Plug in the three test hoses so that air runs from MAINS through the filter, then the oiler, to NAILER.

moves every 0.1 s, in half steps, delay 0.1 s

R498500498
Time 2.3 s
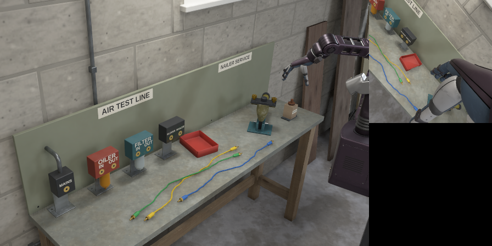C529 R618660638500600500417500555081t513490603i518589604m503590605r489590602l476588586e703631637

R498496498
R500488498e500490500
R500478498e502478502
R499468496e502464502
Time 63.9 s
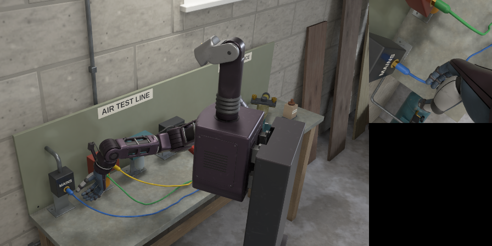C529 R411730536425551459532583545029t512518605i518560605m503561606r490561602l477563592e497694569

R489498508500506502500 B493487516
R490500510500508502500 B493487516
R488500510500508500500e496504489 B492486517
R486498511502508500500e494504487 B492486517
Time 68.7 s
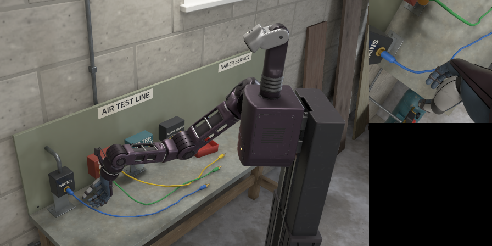C529 R419731527425551458532584545029t512518605i518560605m503561606r490561602l477563592e503697564

hold
R502498500
hold
hold
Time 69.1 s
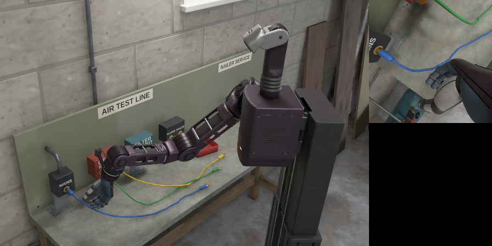C529 R419731527425551458532583545029t512518605i518560605m503561606r490561602l477563592e503698563

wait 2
R498496498501498504500
R488486500502496512500
R476472502504492524500
R465456500509486537500e498496525
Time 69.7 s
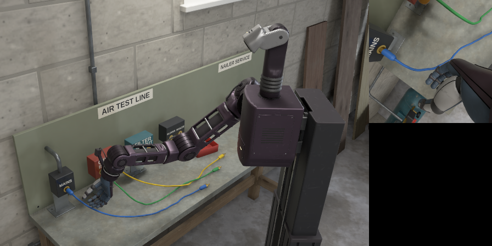C529 R417729527423547457526585546029t512518605i518560605m503561606r490561602l477563592e503698565

R460440495511480549500e496494533
R459422489513472559500e495494542
R465410478517464568500e496494545
R480400467528452576500e496490556
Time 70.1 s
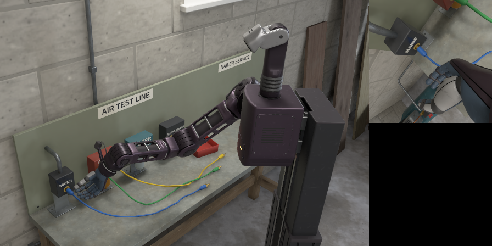C529 R409714526418522447487583555029t512518605i518560605m503561606r490561602l477563592e502696572

R499398462552436586500e494480568
R525412459584422594500e493468583
R556446459612410601500e495458594
R591496465624404601500e500452600
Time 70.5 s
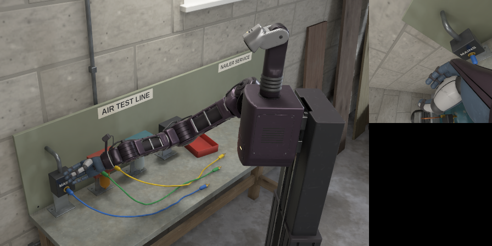C529 R411695517444510418421525556030t512518605i518560605m503561606r490561602l477563592e501690588

R623548481628398596500e509448602
R649596511627394591500e517442603
R667630555621388581500
R679652601612384567500
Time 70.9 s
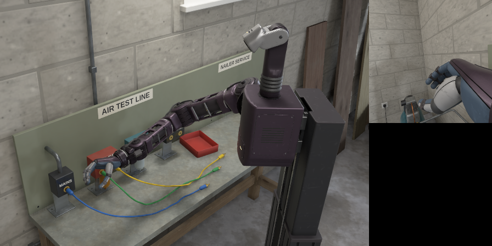C529 R438709516482564425420446474030t512518605i518560605m503561606r490561602l477563592e504679609

R685652641599384551500
R686636669586386535500e547442577
R682610682571390519500e547442567
R674580681556398506500e549448558
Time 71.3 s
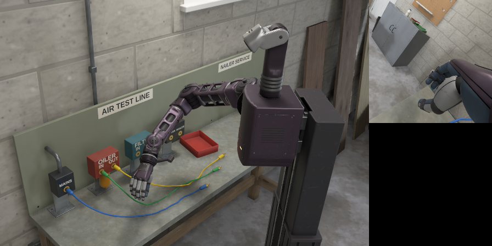C529 R476740547496597474492474404030t512518605i518560605m503561606r490561602l477563592e515668626

R659554670542410496500e549460548
R644534652533422490500e548466540
R620516622524436485500e540474529
R597504596516450485500e535482522
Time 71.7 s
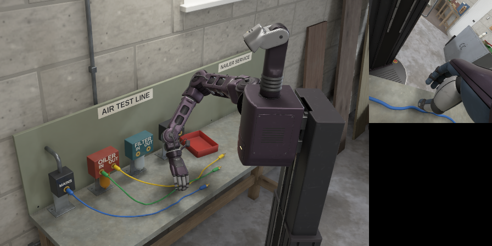C529 R509751582506600502550499413030t512518605i518560605m503561606r490561602l477563592e525660634

R567500565510466488500e523486514
R539498535505480493500
R515498514503490495500
hold
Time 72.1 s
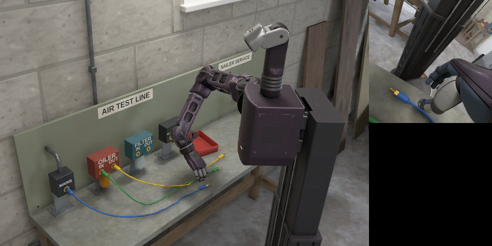C529 R522751595511599510567500426030t512518605i518560605m503561606r490561602l477563592e529658636

R500500498
hold
hold
R510534508500504502500t500503500i500498500m500499500r500498500l500498500
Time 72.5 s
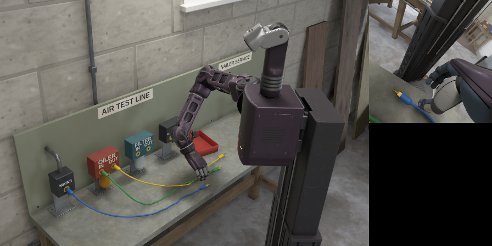C529 R522751595512599511568500427030t512518605i518560605m503561606r490561602l477563592e528659636

R517566517500508502500t501509498i500495499m500497499
R518578519500508502500t500504499i500498499m500498499
R512572512500506502500t500498500i500501500m500499500
R505554505i500502501
